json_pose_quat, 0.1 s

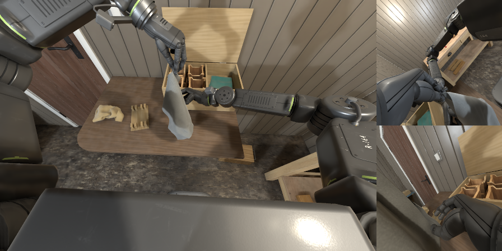R 488 72 216, -37 84 -40, 91 41 0, 18, tips 13 26 103, 19 56 105, 5 56 105, -8 34 55, -18 33 49. L 441 56 403, -2 -10 -99, 20 97 -11, 0, tips 10 -37 105, 19 -41 105, 4 -43 107, -9 -36 47, -18 -35 43. Base. Head 3 57. Camera 124 4 613, 54 3 -84, 5 -100 0
{"right": {"position": [0.488, 0.072, 0.216], "rotation": [0.458, -0.457, -0.702, -0.297], "gripper": 0.018, "thumb": [0.013, 0.026, 0.103], "index": [0.019, 0.056, 0.105], "middle": [0.005, 0.056, 0.105], "ring": [-0.008, 0.034, 0.055], "little": [-0.018, 0.033, 0.049]}, "left": {"position": [0.441, 0.056, 0.403], "rotation": [0.007, -0.103, -0.993, 0.053], "gripper": 0.000, "thumb": [0.010, -0.037, 0.105], "index": [0.019, -0.041, 0.105], "middle": [0.004, -0.043, 0.107], "ring": [-0.009, -0.036, 0.047], "little": [-0.018, -0.035, 0.043]}, "base": [0.000, 0.000, 0.000], "head": [0.051, 1.002]}

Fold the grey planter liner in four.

{"right": {"gripper": 0.024, "thumb": [0.013, 0.021, 0.104], "index": [0.020, 0.058, 0.106], "middle": [0.005, 0.058, 0.106], "ring": [-0.008, 0.034, 0.056], "little": [-0.018, 0.033, 0.050]}, "left": {"thumb": [0.015, -0.059, 0.097], "index": [0.017, -0.031, 0.101], "middle": [0.004, -0.031, 0.100], "ring": [-0.009, -0.036, 0.046], "little": [-0.018, -0.034, 0.043]}}
